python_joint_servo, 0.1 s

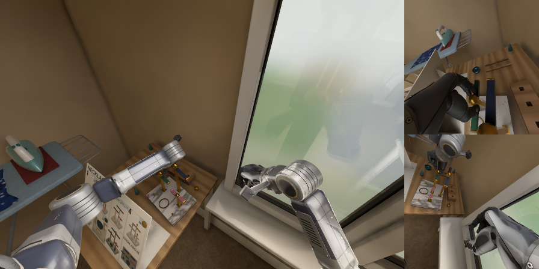R joints 42 34 -57 124 31 -100 13, 424 -121 1053, 0 0 -100, 91 42 0, 11, tips 15 29 124, 15 65 125, 6 43 74, -10 40 66, -22 39 60. L joints 30 58 -81 74 22 -103 121, 564 243 932, 12 -2 -99, -17 -98 0, 29, tips 15 -25 124, 24 -68 125, 6 -69 126, -10 -41 65, -21 -40 57. Torso joints 672. Base. Head 4 39. Camera 119 7 1544, 77 6 -63, 7 -100 0
right.servo_j([0.731, 0.596, -0.999, 2.159, 0.543, -1.739, 0.226])
right.gripper.move(0.011)
right.move_thumb(0.015, 0.029, 0.124)
right.move_index(0.015, 0.065, 0.125)
right.move_middle(0.006, 0.043, 0.074)
right.move_ring(-0.010, 0.040, 0.066)
right.move_little(-0.022, 0.039, 0.060)
left.servo_j([0.520, 1.020, -1.418, 1.296, 0.390, -1.794, 2.111])
left.gripper.move(0.029)
left.move_thumb(0.015, -0.025, 0.124)
left.move_index(0.024, -0.068, 0.125)
left.move_middle(0.006, -0.069, 0.126)
left.move_ring(-0.010, -0.041, 0.065)
left.move_little(-0.021, -0.040, 0.057)
torso.move(0.672)
base.move(0.000, 0.000, 0.000)
head.move(0.075, 0.685)

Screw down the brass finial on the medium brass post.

right.servo_j([0.730, 0.596, -0.999, 2.160, 0.543, -1.740, 0.226])
right.move_index(0.016, 0.065, 0.125)
right.move_little(-0.021, 0.039, 0.059)
left.servo_j([0.340, 1.039, -1.259, 1.048, 0.440, -1.952, 2.381])
left.gripper.move(0.024)
left.move_thumb(0.015, -0.028, 0.124)
left.move_index(0.024, -0.065, 0.125)
left.move_middle(0.006, -0.065, 0.125)
left.move_ring(-0.010, -0.041, 0.066)
left.move_little(-0.021, -0.039, 0.060)
